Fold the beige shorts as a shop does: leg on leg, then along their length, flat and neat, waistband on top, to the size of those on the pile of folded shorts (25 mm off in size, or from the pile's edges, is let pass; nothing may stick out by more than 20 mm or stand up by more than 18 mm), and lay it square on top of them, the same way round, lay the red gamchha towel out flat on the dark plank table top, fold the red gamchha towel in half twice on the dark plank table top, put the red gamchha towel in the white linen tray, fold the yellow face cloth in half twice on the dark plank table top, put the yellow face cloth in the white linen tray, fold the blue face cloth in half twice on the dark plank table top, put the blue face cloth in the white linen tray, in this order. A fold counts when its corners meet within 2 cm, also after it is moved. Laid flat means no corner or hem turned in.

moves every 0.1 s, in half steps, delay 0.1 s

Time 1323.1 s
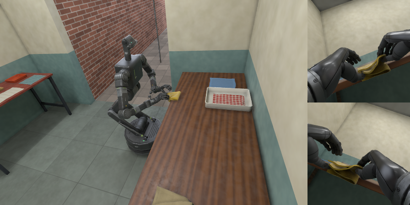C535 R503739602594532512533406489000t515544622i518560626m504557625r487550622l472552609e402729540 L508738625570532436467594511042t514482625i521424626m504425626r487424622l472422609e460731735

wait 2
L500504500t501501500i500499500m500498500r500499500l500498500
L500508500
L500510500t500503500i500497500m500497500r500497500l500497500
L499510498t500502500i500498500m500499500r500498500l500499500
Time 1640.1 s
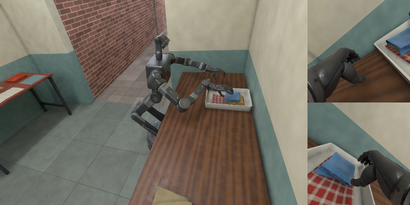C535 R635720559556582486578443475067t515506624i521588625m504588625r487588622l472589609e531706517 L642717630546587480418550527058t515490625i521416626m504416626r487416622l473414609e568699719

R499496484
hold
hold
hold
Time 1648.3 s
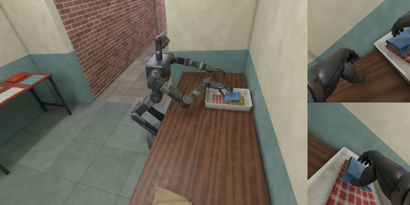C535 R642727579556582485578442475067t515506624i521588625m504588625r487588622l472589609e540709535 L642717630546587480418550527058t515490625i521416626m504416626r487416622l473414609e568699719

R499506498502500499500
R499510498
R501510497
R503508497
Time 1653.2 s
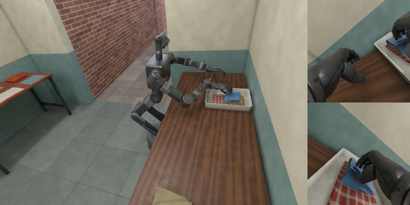C535 R645728578559579485576439476023t515526624i521564625m504564626r487564622l472567609e540710536 L642717630546587480418550527058t515490625i521416626m504416626r487416622l473414609e568699719

R492502501t500505500
R492502501499500498500t500505500i500496500m500496500r500496500l501496500
R494502500t500505500
Rt500505499i500497499m500498499r500494500l500493500
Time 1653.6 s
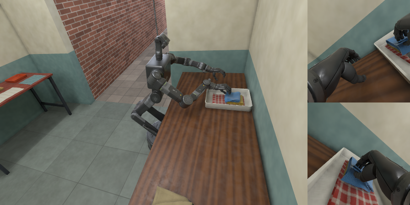C535 R644729579559579485575439476012t515532625i521559625m504559626r487560622l472562609e539711536 L642717630546587480418550527058t515490625i521416626m504416626r487416622l473414609e568699719

Rt501510497i500494498m500496498r500493500l500493500
Rt501511496i500493498m500495498
Rt501508497m500496499
Rt501506498i500496499l500499500
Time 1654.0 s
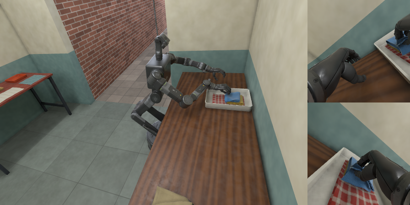C535 R643729579560579484575439476005t515536623i521556625m504556625r487552622l472554609e539711536 L642717630546587480418550527058t515490625i521416626m504416626r487416622l473414609e568699719

Rt501506498m500498499
Rt501505499i499497499m500498500r500499500
Rt500503500i499498500m500499500
Rt501507498i500496499m500498499l500499500
Rt501510497i500494498m500496499r500499500
R499494498t501513496i500492498m500495499l500498500
R499490498i499492497m500495498
R501488497t501513495m500495498r500499500
R503486497t501514495i499492497r500498500l500499500
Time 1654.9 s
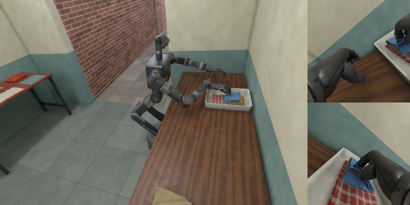C535 R644728579560579484575439476004t515537624i521555625m504556626r487551622l472552609e539711536 L642717630546587480418550527058t515490625i521416626m504416626r487416622l473414609e568699719

R505482496
R507478496
R511474494e515482500
R513472494e515480500
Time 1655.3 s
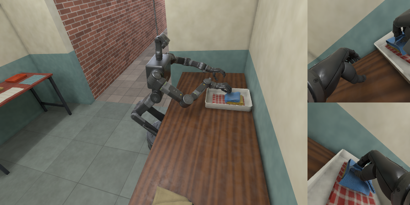C535 R645725578560579484575439476004t515537624i521556625m504556625r487549622l472551609e540709536 L642717630546587480418550527058t515490625i521416626m504416626r487416622l473414609e568699719

R515472493e515480501
R515476493
R517478493
R520482491
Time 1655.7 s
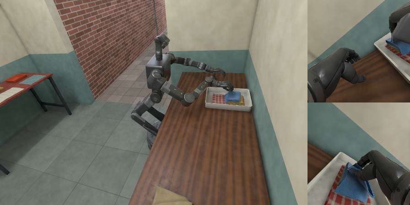C535 R648720577560579484575438476004t515537624i521555625m504556625r487549622l472551609e543706536 L642717630546587480418550527058t515490625i521416626m504416626r487416622l473414609e568699719

R522484491
R522486491
R520494491
R522502491
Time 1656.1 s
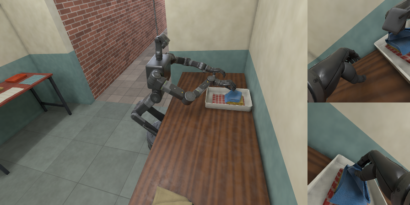C535 R653718576559579484575439476004t515537624i521555625m504556625r487549622l472551609e545703537 L642717630546587480418550527058t515490625i521416626m504416626r487416622l473414609e568699719

R520510491
R517514493
R511518494
R505518496
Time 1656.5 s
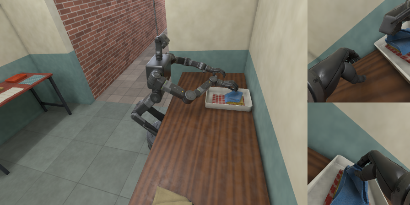C535 R657720574559579484575439476004t515537624i521556625m504556626r487549622l472551609e546702539 L642717631546587480418550527058t515490625i521416626m504416626r487416622l473414609e568699719

R501522497
R499524498
R499524498
R499518498
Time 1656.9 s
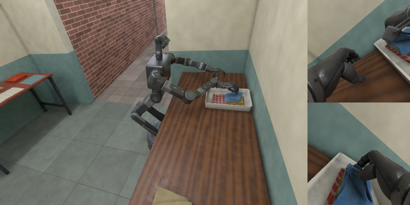C535 R658724574559579484575439476004t515537624i521556625m504556626r487549622l472551609e546704541 L642717631546587480418550527058t515490625i521416626m504416626r487416622l473414609e568699719

R497512499e503500503
hold
R497498499
hold
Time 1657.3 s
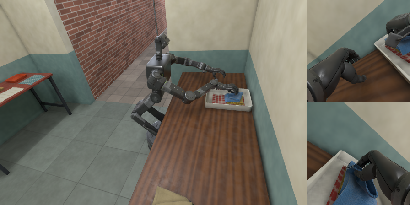C535 R659727574560579484575438476004t515537624i521556625m504556626r487549622l472551609e546704541 L642717631546587480418550527058t515490625i521416626m504416626r487416622l473414609e568699719

hold
R496500499
R496502499
R494504500
R492504502
R492504502
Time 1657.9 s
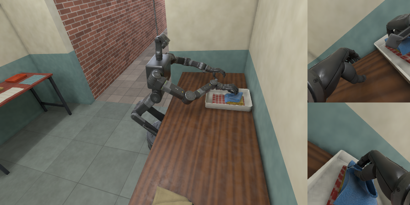C535 R658728574560579484575439476004t515537624i521556625m504556626r487549622l472551609e545705541 L642717630546587480418550527058t515490625i521416626m504416626r487416622l473414609e568699719

R492506502
R492506502
R490506503
R490506503
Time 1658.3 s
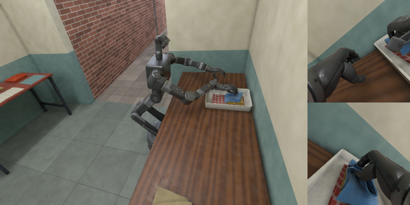C535 R657730575560579484575438476004t515537624i520555625m504556626r487549622l472551609e545706541 L642717630546587480418550527058t515490625i521416626m504416626r487416622l473414609e568699719

R490506503
R490506503
R492506502
R494506502
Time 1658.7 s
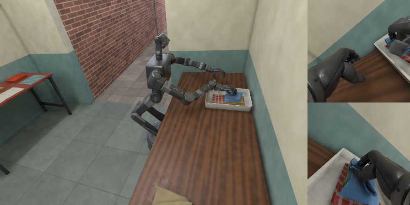C535 R656731576560579484575438476004t515537624i520555625m504556625r487549622l472551609e544707541 L642717630546587480418550527058t515490625i521416626m504416626r487416622l473414609e568699719

R496506501
R496506501
R496506499
hold
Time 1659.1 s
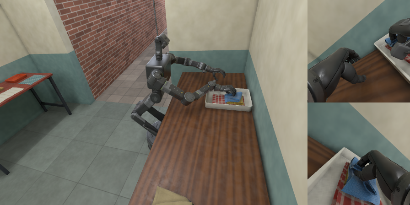C535 R655732576560579484575438476004t515537624i520555625m504556625r487549622l472551609e544708542 L642717631546587480418550527058t515490625i521416626m504416626r487416622l473414609e568699719

R497502499
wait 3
R497498499
hold
R499496498
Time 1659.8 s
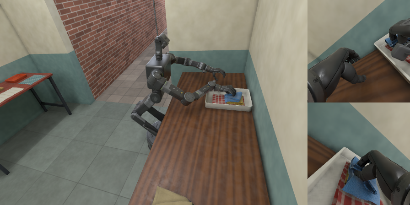C535 R655733576560579484575438476004t515537624i520556625m504556625r487549622l472551609e543708542 L642717630546587480418550527058t515490625i521416626m504416626r487416622l473414609e568699719

hold
R499496498
R499498498
R501498497
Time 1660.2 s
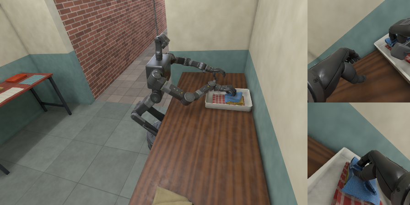C535 R655732576560579484575438476004t515537624i520556625m504556625r487549622l472551609e544708542 L642717630546587480418550527058t515490625i521416626m504416626r487416622l473414609e568699719

R503498497
R505498496
R505498496
R506498498
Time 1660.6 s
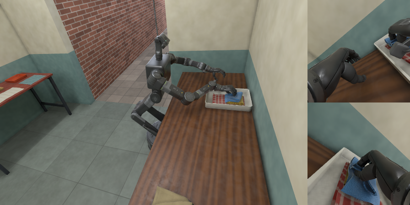C535 R656732576559579484575439476004t515537624i520556625m504556625r487549622l472551609e544708542 L642717631546587480418550527058t515490625i521416626m504416626r487416622l473414609e568699719

R503498497
hold
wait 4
R499498498t501511497i500493498
R501498497t501510497i500494498m500496499r500501500
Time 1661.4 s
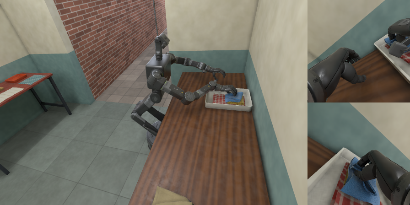C535 R657732575560579484575439476004t515537624i521556625m504556625r487549622l472551609e544707542 L642717631546587480418550527058t515490625i521416626m504416626r487416622l473414609e568699719

R504496499t501507498i500496499m500498499r500503500l500502500
R504494499t501502499i500500499m500501499r500507500l500505500
R503494497t500496500i500506500m500506500r500513501l500511500
R503494497t500498500i500503500m501503500r500507500l501506500
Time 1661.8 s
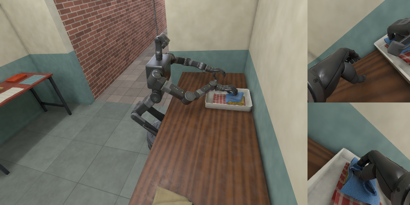C535 R658731575559579484575439476006t515536624i521557625m504557625r487554622l472555609e545707543 L642717630546587480418550527058t515490625i521416626m504416626r487416622l473414609e568699719

R503494497t500492501i500508500m501508500r500508500l500509500
R503494497t500495501i500503500m500503500r500503499l500505500
R503494497t500489500i500507500m500507500r500508500l500508500
R503494497t500493500i500501500m500501500r500503500l500503500
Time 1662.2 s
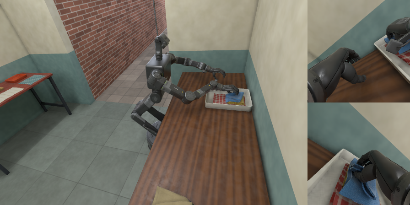C535 R659731575559579484575439476018t515531624i521564625m504564625r487563622l472565610e545706543 L642717630546587480418550527058t515490625i521416626m504416626r487416622l473414609e568699719

R503492497t500489500i500506500m500506500r500507500l500507500
R501494497t500493500i500502500m500502500r500502500l500503500
R501494497t500489500i500506500m500506500r500506500l500507500
R499496498500502500500t500490500
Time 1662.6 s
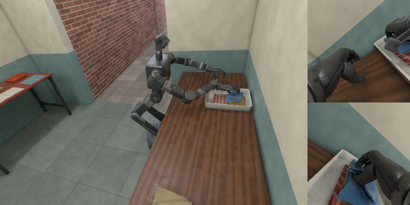C535 R660730575559579484575439476031t515523624i521569626m504569625r487569622l472571610e546705543 L642717630546587480418550527058t515490625i521416626m504416626r487416622l473414609e568699719

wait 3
Rt500497501
Rt500498501
Rt500499501
Rt500499501
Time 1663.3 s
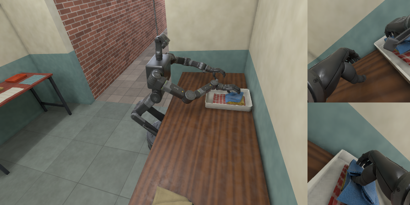C535 R660730574559579484575439475040t515517624i521572626m504572625r487573622l472576610e546705544 L642717631546587480418550527058t515490625i521416626m504416626r487416622l473414609e568699719

Rt499500500
hold
R499498498t500501500
R499494498
R497492499
R498490501501498497500
R497492499t500501500
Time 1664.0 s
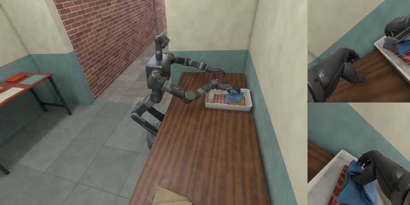C535 R660729575559579484575439475038t515520625i521572626m504572625r487573622l472576610e546705544 L642717631546587480418550527058t515490625i521416626m504416626r487416622l473414609e568699719

R497494499
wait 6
R499498498
R501498497
R503496495t500501500
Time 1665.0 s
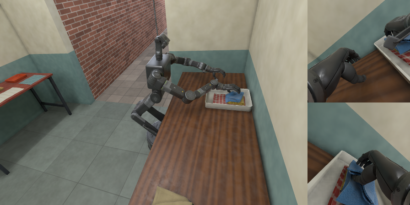C535 R660728575560579485575438476037t515520625i521572626m504572625r487573622l472576610e546705543 L642717630546587480418550527058t515490625i521416626m504416626r487416622l473414609e568699719

R502496493
R502496493498500501500e505490496
R502498493
R504498492
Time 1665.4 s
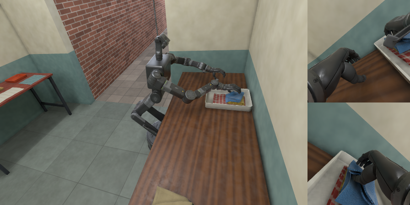C535 R661728574560579484575438476037t515521625i521572626m504572625r487573622l472576610e546704543 L642717630546587480418550527058t515490625i521416626m504416626r487416622l473414609e568699719

R502498493t499500499
R502496493
hold
hold
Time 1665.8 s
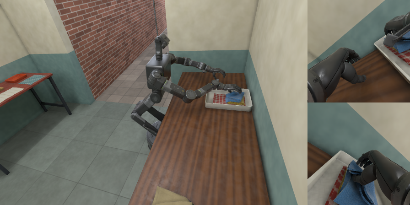C535 R662728573560579484575438476037t515521624i521572626m504572625r487573622l472576610e547703543 L642717631546587480418550527058t515490625i521416626m504416626r487416622l473414609e568699719

R499498498
Rt500500501
hold
hold
Rt500501500
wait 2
R497494499
R497490499
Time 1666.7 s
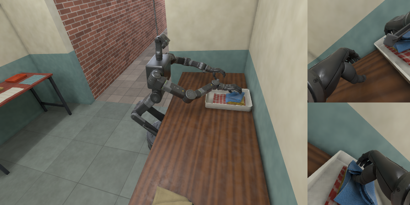C535 R662728572560579484575438476037t515521625i521572626m504572625r487573622l472576610e547703543 L642717631546587480418550527058t515490625i521416626m504416626r487416622l473414609e568699719

R497488499
R497488499
R497488499502500499500
R497488499
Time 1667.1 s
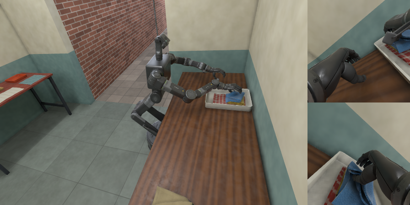C535 R662727572560579484575438476037t515521625i521572626m504572625r487573622l472576610e547703543 L642717630546587480418550527058t515490625i521416626m504416626r487416622l473414609e568699719

hold
hold
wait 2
R496496499
R492496501
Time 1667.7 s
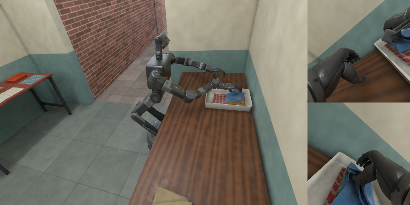C535 R662726572560579485575438476037t515521625i521572626m504572625r487573622l472576610e547702542 L642717630546587480418550527058t515490625i521416626m504416626r487416622l473414609e568699719

R489498499
R487498500
R488498502
R488498502
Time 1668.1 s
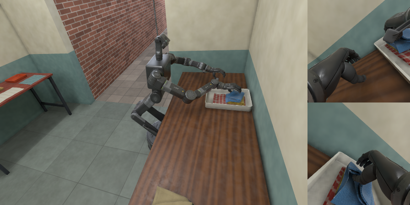C535 R660725573560579485575438476037t515521624i521572626m504572625r487573622l472576610e547703541 L642717630546587480418550527058t515490625i521416626m504416626r487416622l473414609e568699719

R488498502
R485498500
R487498500
R491498499
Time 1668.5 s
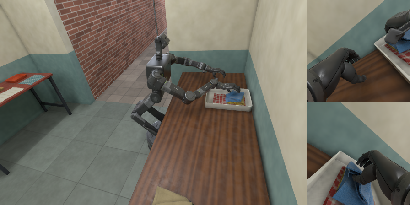C535 R658726573560579485575438476037t515521624i521572626m504572625r487573622l472576610e546704540 L642717631546587480418550527058t515490625i521416626m504416626r487416622l473414609e568699719

hold
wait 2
R496496499497502497500r500499500l500499500
R496492499495502491500i500499500m500499500
R494492502496500487500
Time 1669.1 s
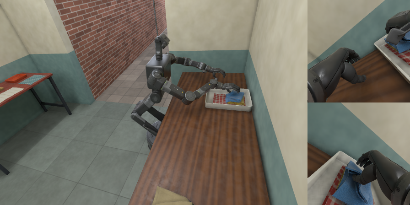C535 R658725573560578484574438476037t515521624i521572626m504572625r487573622l472575610e545705540 L642717631546587480418550527058t515490625i521416626m504416626r487416622l473414609e568699719

R496492501495500485500t500501500r500498500l500498500
R496492499495500485500r500499500l500499500
R496492501495500485500
hold
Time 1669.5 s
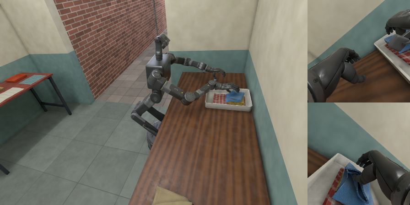C535 R657724573567572481568430478035t515522625i521572625m504572625r487571622l472574610e544707540 L642717630546587480418550527058t515490625i521416626m504416626r487416622l473414609e568699719

hold
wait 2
Rt500501500i500499500r500498500l500498500
R497498499t500506499i500497500m500499500r500494500l500494500
R496500499t500502500m500498500r500498500l501498500
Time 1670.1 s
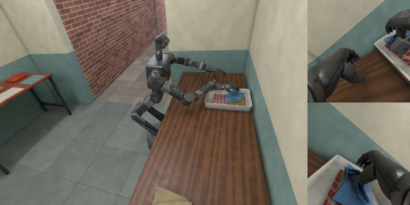C535 R657724573570569480565427479034t515522624i521571625m504572625r487570622l472572610e543707540 L642717630546587480418550527058t515490625i521416626m504416626r487416622l473414609e568699719

Rt500503500m500499500r500496500l501496500
R494502500t500507499i500496499m500498499r500497500l500497500
Rt500504500i500495500m500495500
R494502500t500503500
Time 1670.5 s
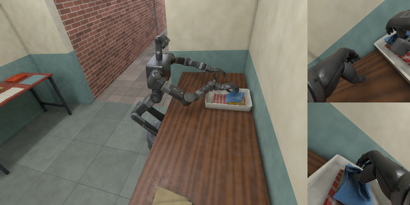C535 R657724574570569480565427479024t515529624i521567625m504569625r487565622l472567610e543708540 L642717630546587480418550527058t515490625i521416626m504416626r487416622l473414609e568699719

R493502498t500502500i500496500m500496500r500497500l500497500
Rt500501500i500499500m500498500
R496502499503498501500t500503499i500498499r500495500l500495500
R496500499t500500501i500498500m500498500r500497500l500497500
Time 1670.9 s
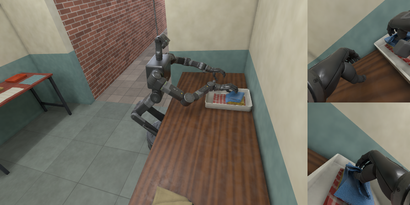C535 R656725574570569480565427479018t515530624i521563625m504564625r487562622l472564610e543708540 L642717630546587480418550527058t515490625i521416626m504416626r487416622l473414609e568699719

R494502500t500503500i500496500m500495500r500498500l500497500
Re501496497
R496500499t500502500i501500500m499500500r500497500l501497500
Rt500506498i500498499m500500499r500496500l501497500
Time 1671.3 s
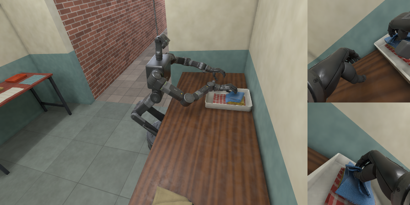C535 R656726574570569482566428479012t515533624i521559625m504560625r487559622l472561610e542709539 L642717630546587480418550527058t515490625i521416626m504416626r487416622l473414609e568699719

Rt501511497i500495499m500498499
Rt501513496i499494498m500497499
hold
Ri499495498m500498499r500499500l500499500
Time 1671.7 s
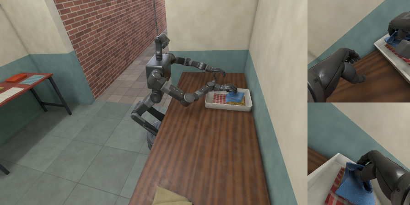C535 R656726574570569482566428479004t516540623i521557625m504559624r487556622l473558610e542708539 L642717631546587480418550527058t515490625i521416626m504416626r487416622l473414609e568699719

hold
Rt501508497
Rt501507498i500495499m500498500
R499496498t500502500i500498500m500499501r500503500l500502500
R501494497t500493502i501503501m500503501r500507500l500506500
R501492497501500502500t500491501i500505500m500504500r500508500l500506499
R503492497t500489501i500507500m500505500r500507500l500506500
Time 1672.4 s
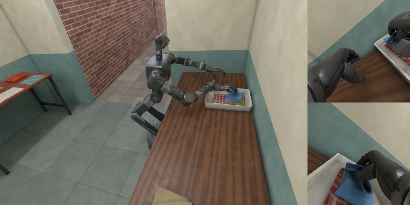C535 R656725574570569482566428479008t515537624i521559625m504560625r487559622l473561610e543708539 L642717630546587480418550527058t515490625i521416626m504416626r487416622l473414609e568699719

R504490499501500502500m500504500r500505500l500506500
R504492499501500502500i500504500m500504500r500504500l500505500
R503492497501500502500t500496500i500504500m500504500r500504500l500505500
R501492497501500502500t500496500i500504500m500505500r500505500l500505500
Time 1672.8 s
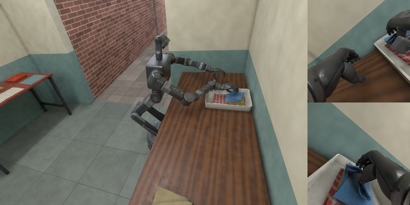C535 R657725573568571482567429478023t515528624i521566625m504566625r487566622l473568609e543707539 L642717630546587480418550527058t515490625i521416626m504416626r487416622l473414609e568699719

R501492497501500502500
hold
hold
hold
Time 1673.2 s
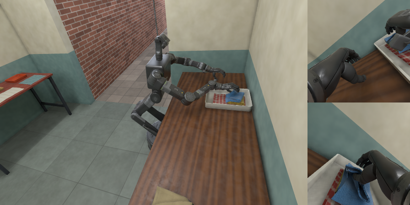C535 R658724573567572482568430478031t515524624i521569625m504570625r487571622l473572609e544706539 L642717630546587480418550527058t515490625i521416626m504416626r487416622l473414609e568699719

R496496499501500502500t500499500i500501500l500501500
R494496500t500498500i500502500m500501500r500501500l500502500
R491496499501500504500
R489498499502500506500t500498500i500502500m500502500r500502500l500502500
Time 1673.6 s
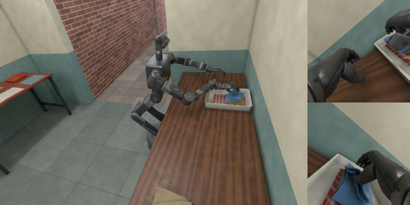C535 R657724573567572482569431478033t515523624i521571625m504571625r487571622l473573609e544706539 L642717630546587480418550527058t515490625i521416626m504416626r487416622l473414609e568699719

R489496497502502508500
R489496499502502508500t500498500m500502500
R491496499502500506500t500499500i500501500l500501500
R493498498
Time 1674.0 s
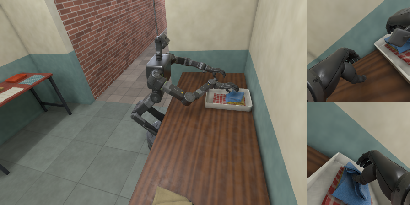C535 R655724574563576483572435476037t515521624i521572625m504573625r487573622l473575609e544706538 L642717630546587480418550527058t515490625i521416626m504416626r487416622l473414609e568699719

R495496497501500502500
hold
hold
hold
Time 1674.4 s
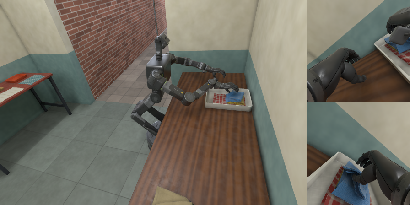C535 R655724573562577483573436476037t515521624i521573625m504573625r487573622l473575609e544706538 L642717630546587480418550527058t515490625i521416626m504416626r487416622l473414609e568699719

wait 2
R497500499t500499500r500501500
R497502499t500498500i500501500m500501500r500502500l500501500
R496504501
R496504501i500501500l500502500
R496506499i500501500
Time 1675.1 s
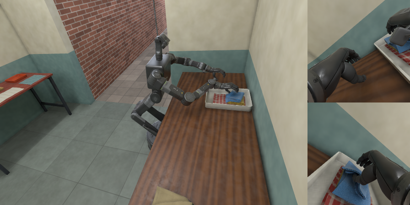C535 R655724574562577483573436476039t515520624i521574625m504574625r487574622l472576609e544706538 L642717630546587480418550527058t515490625i521416626m504416626r487416622l473414609e568699719

R497506499501500497500
R499506498
R503504497
R504502494
